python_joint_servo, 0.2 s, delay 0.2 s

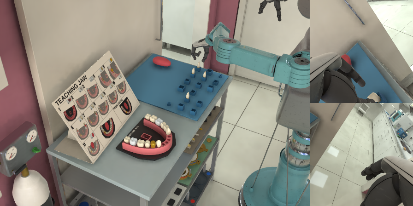R joints 67 74 -28 137 73 -104 61, 400 -330 271, 0 0 -100, 98 -20 0, 96, tips 15 -12 123, 21 106 124, 4 106 125. L joints 94 2 -101 65 55 -69 81, 622 -10 82, 0 0 -100, -99 -12 0, 18, tips 15 -24 125, 15 -69 126, 6 -43 74. Torso joints 306. Base. Camera -174 1494 1133, 45 -63 -63, -81 -59 1
right.servo_j([1.168, 1.290, -0.487, 2.384, 1.270, -1.807, 1.064])
right.gripper.move(0.096)
right.move_thumb(0.015, -0.012, 0.123)
right.move_index(0.021, 0.106, 0.124)
right.move_middle(0.004, 0.106, 0.125)
left.servo_j([1.641, 0.034, -1.763, 1.133, 0.951, -1.204, 1.414])
left.gripper.move(0.018)
left.move_thumb(0.015, -0.024, 0.125)
left.move_index(0.015, -0.069, 0.126)
left.move_middle(0.006, -0.043, 0.074)
torso.move(0.306)
base.move(0.000, 0.000, 0.000)

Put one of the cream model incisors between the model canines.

right.servo_j([1.167, 1.290, -0.487, 2.384, 1.270, -1.806, 1.064])
left.servo_j([1.634, 0.037, -1.763, 1.132, 0.949, -1.195, 1.408])
left.gripper.move(0.013)
left.move_thumb(0.015, -0.028, 0.125)
left.move_index(0.015, -0.064, 0.126)
